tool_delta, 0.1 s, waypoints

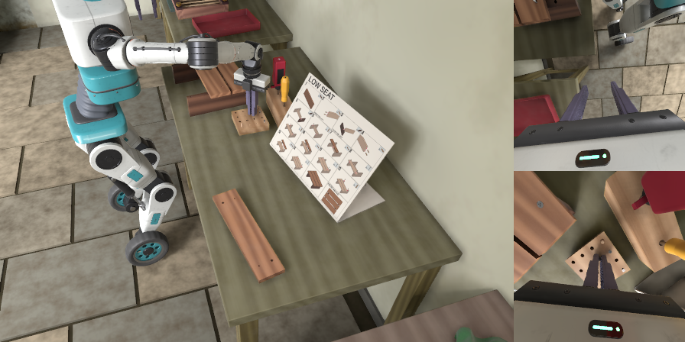R -16 952 1305, 0 100 0, 88 0 -47, 6. L -483 781 1788, 0 100 0, -93 0 -36, 56. Base. Camera 998, 0 70 71, 100 0 0

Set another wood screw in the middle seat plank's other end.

R500500471500500499494 L500499499501501500500 B500500500
